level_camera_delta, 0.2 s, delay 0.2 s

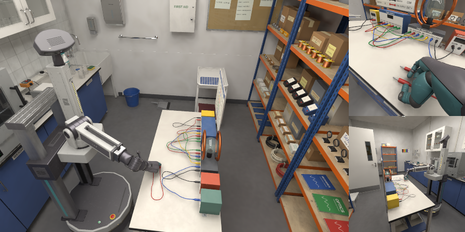R -142 1143 948, -8 89 46, 99 3 12, 5, tips 18 30 104, 18 65 105, 6 36 86, -8 32 79, -18 32 70. Base. Camera 1152, 0 59 81, 100 -1 0

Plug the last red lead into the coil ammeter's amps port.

R499521503501500500499t500501501i500500500m500500501r500499499l500500500 B500500500
